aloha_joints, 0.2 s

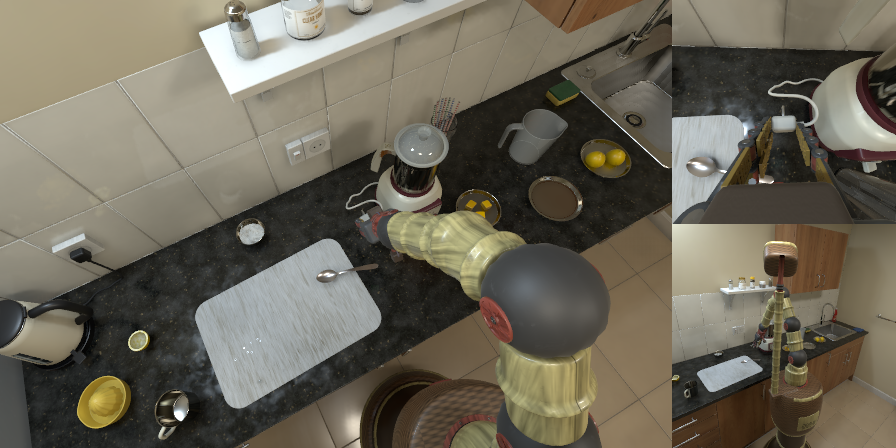R joints -9 24 4 121 91 -2 -97, 648 86 120, 50 4 -86, 23 -97 9, 38. Torso joints 293. Base. Camera 226 237 1062, 42 -5 -90, -23 -97 -5
[-0.156, 0.412, 0.078, 2.117, 1.582, -0.042, -1.696, 0.29, 0.293, 0.000, 0.000, 0.000]

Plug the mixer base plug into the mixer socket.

[-0.202, 0.451, -0.006, 2.103, 2.062, -0.126, -2.167, 0.00, 0.287, 0.000, 0.000, 0.000]
